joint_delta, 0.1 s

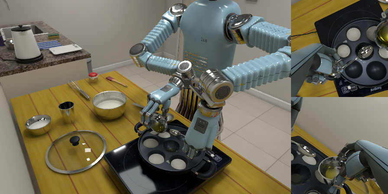R joints 63 10 -77 103 0 -96 93, 482 163 952, 18 8 -98, 98 7 19, 83, tips 16 35 127, 27 137 127, 7 132 127, -10 65 58, -22 62 51. L joints 62 82 -67 92 98 -77 38, 438 341 966, -74 -26 -63, -62 -12 78, 0, tips 20 -97 119, 27 -109 127, 7 -111 128, -10 -63 64, -21 -62 56. Torso joints 443. Camera 902 665 1458, -51 -69 -52, -81 59 0

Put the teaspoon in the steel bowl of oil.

R496495508495502504506485t501510502i499490500m500492499r500500500l501500500 L503498499501496496505500t500498499i500503499m500501500r500500501l501500500
